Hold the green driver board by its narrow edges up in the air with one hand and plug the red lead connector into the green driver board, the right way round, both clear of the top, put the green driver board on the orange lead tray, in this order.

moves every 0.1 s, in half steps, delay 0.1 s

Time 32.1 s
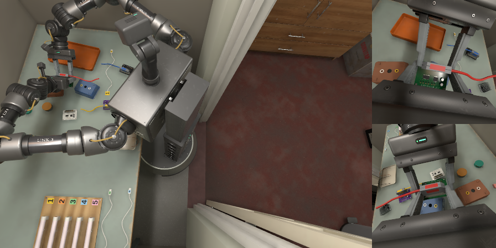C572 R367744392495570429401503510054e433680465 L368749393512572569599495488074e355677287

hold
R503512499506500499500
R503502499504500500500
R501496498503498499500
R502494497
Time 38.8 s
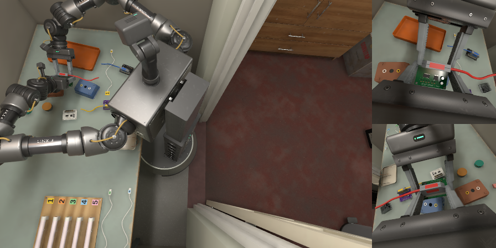C572 R367743393495571430400502509054e433678464 L368747393510571570599497489074e356677285

R501500498
R501506498
R500508500
hold
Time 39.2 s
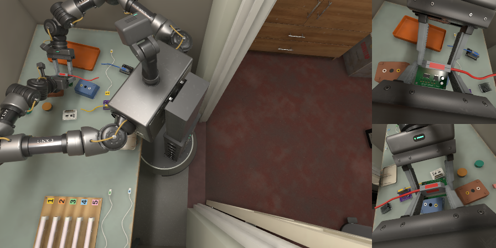C572 R367743392495571429400502509054e433679464 L368748393510571569599497489074e356677285

hold
hold
L501502498
R500500500501500498511
hold
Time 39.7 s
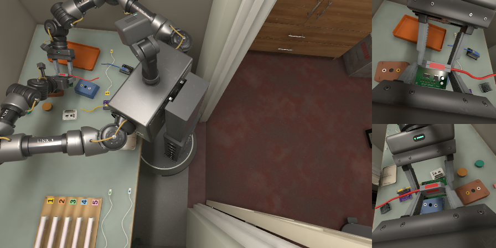C572 R367744392495571429400502509054e433679464 L368748393510572569599497489074e356677286

R502500501
R503500499500500500500
hold
hold
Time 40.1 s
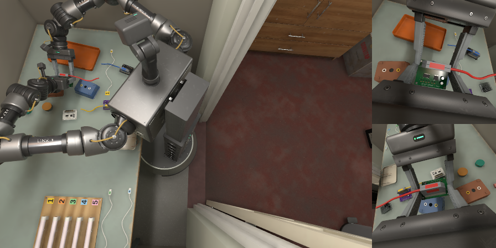C572 R367744392496571429400503509065e433679464 L368748392510572569599498489074e356677286

R499498502
R500496504
R500490512
R502478523
R505464534501502498500
